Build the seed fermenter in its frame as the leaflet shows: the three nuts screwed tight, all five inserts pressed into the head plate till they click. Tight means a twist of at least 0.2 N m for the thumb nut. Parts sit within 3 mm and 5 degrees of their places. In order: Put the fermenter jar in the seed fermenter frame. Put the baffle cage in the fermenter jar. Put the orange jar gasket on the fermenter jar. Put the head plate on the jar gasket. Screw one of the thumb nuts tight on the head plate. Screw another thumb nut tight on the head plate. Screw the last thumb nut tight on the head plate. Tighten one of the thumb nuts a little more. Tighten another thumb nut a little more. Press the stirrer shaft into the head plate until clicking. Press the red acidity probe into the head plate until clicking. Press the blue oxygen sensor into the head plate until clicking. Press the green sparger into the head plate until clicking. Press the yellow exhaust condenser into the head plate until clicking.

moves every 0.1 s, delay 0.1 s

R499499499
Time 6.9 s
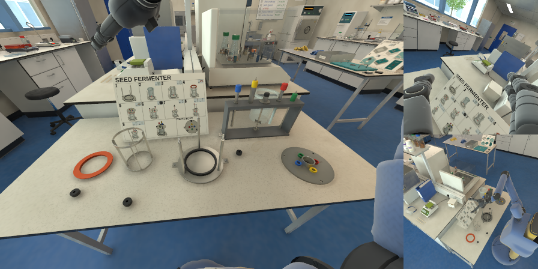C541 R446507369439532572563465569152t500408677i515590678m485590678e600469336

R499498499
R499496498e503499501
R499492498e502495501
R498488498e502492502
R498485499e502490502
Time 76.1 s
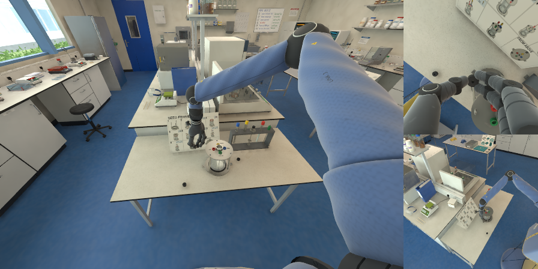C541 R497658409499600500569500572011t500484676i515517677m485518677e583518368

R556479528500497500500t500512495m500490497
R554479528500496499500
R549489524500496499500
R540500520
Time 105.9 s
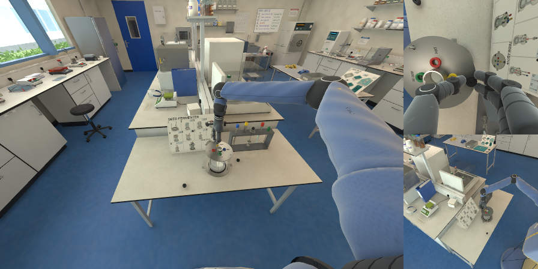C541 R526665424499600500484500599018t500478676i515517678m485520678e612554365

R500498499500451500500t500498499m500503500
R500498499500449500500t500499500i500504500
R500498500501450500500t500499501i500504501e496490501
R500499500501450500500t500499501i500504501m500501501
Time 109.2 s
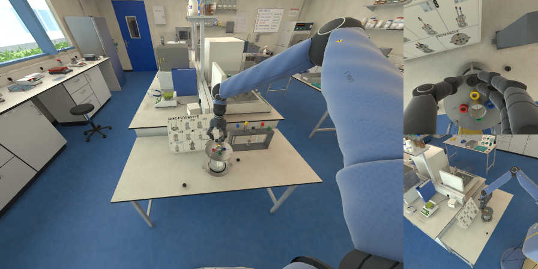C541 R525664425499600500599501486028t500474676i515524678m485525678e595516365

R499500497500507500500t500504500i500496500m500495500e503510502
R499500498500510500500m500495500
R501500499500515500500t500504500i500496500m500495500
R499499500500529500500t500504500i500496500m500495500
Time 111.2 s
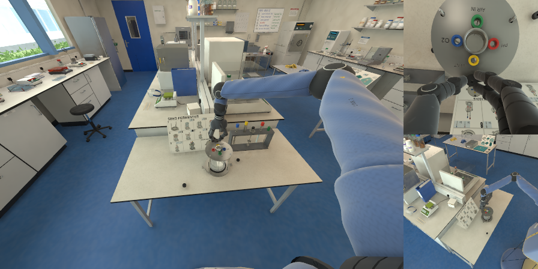C541 R526665424500600500400500507012t500482676i515516677m485516677e610546365

R497498497500549500500t500515494m500489496e503514500
R497498497500549501500
R497498497500549500500e499511501
R496498498500549500500i500491497
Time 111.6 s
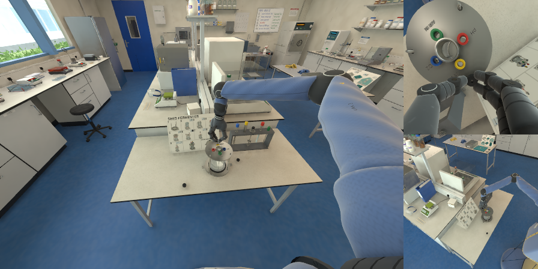C541 R526664424500600500429499570012t500482676i515516677m485516678e612550365

R496498498500550500500t500514494
R496498498500549501500m500489496e501515500
R496499498500549501500
R496498499500540500500
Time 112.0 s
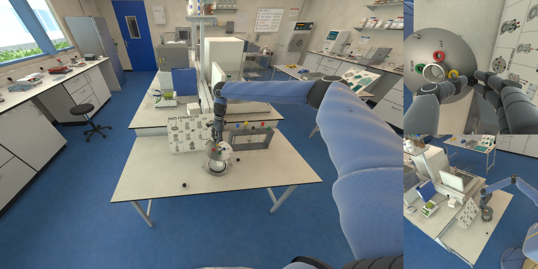C541 R526665424500600500493500600012t500482676i515516677m485517678e613556365

R497498499500521500500e498504501
hold
hold
hold
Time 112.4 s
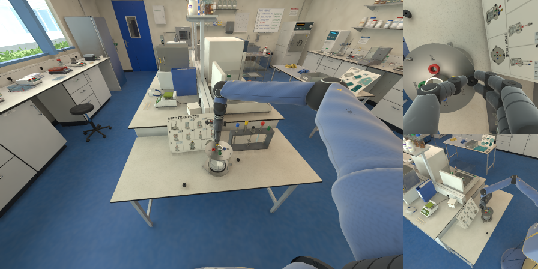C541 R526664424500600500512500599012t500482676i515516677m485517678e612556365

Rt500507497i500495498m500494498e498497501
Rt500501500i500499500m500499500
Rt500499500i500501500m500501500e498495501
Rt500498500i500503500m500503500
Rt500497500i500504500m500504500
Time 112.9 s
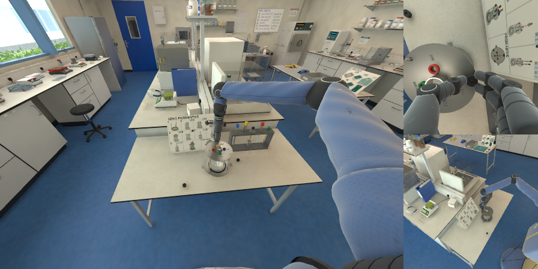C541 R525665424500600500512500599015t500480676i515518678m485518678e612554365

R498498499t500495500i500505500m500506500
R499498499500500500500i500505500m500506499
R499497498m500503500
R499485497500499500500t500497500i500504500m500503500e498485500
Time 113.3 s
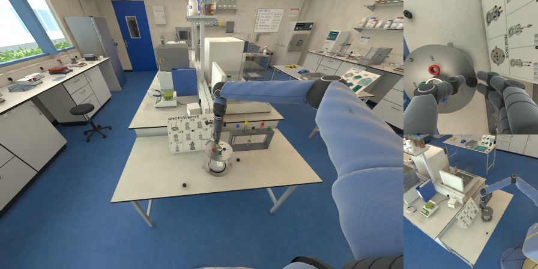C541 R525665424499600500512500599026t500475676i515523678m485524678e612554365

R497470496500496500500e496463499
R490468490500484500500m500501500e492455499
R482479480500470500500e487466501
R477493475500462499500e483469502
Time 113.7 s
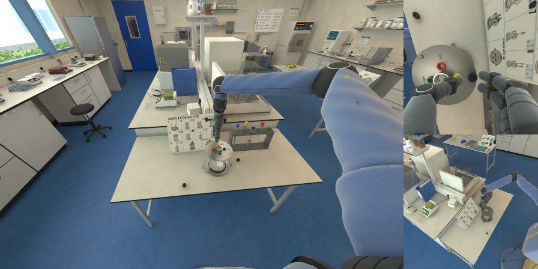C541 R523655421499600500496500600031t500473676i515526678m485526678e609538365

R476501474500459500500e481475503
R475503473499457500500e482485504
R475504472499457500500e485493504
R475504472500458500500e485494504
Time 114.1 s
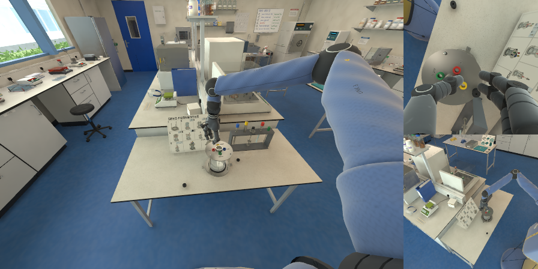C541 R513655410500600500440500580031t500473676i515526678m485526678e602530366

R475504473500458500500e484493504
R474504472499457500500e483501506
R474505472499457500500e485504506
R475505473500458500500e484500505
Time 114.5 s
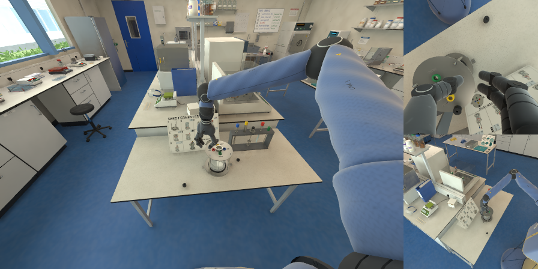C541 R503658399500600500404500529031t500473676i515526678m485526678e595528368

R475504473500458500500e479497505
R475504472500458500500e477496505
R475504472500458500500e478494504
R474505472500457500500e476495504
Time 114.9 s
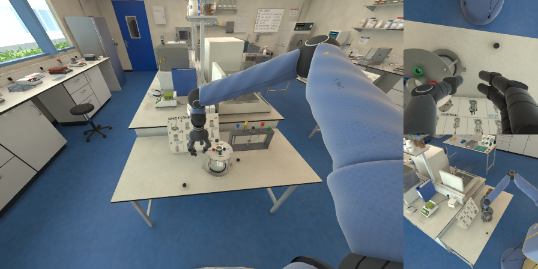C541 R493660388500600500405500469031t500472676i515526678m485526678e586525370

R475506473499457500500e475496504
R475509473499457500500e473496504
R475512473500458500500e472501505
R475519472500458501500e470506505
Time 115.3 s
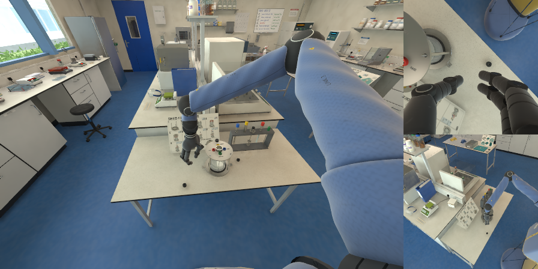C541 R483664377500600500442500419031t500472676i515526678m485526678e573523372

R475526473500458501500e468511506
R478537475500463500500e466519507
R481546480500469500500e468528508
R487551486500479500500e476535508
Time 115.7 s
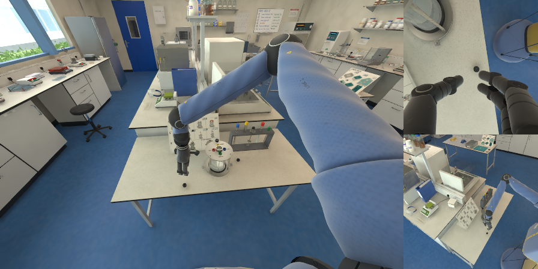C541 R473677367500600500494500400031t500473676i515526678m485526678e558530374

R493551492500489501500e485539507
R498544496500496501500e497543506
R499532497e508544505
R500518498e510530503
